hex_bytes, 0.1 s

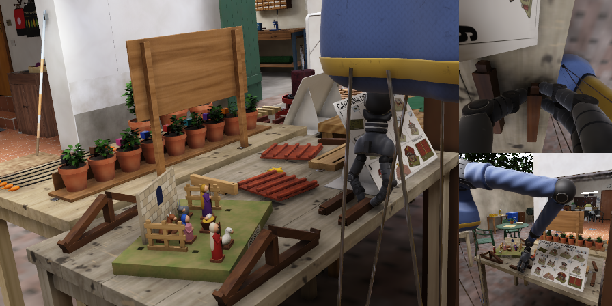R 339 527 1338, -16 96 -22, 75 -3 -66, 19, tips 0 -24 177, 15 14 178, -15 20 178. Base. Camera 554, -2 26 96, 100 9 0

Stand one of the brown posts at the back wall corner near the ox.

800800800800800800FEF8008847B280079F7D88007927D6800800800
